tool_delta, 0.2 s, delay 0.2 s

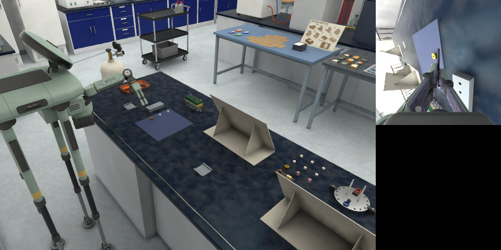R -311 946 1667, 51 61 -60, -28 78 56, 4. Base. Camera 1027, 0 56 83, 100 0 0

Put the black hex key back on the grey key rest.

R503432580445519517496
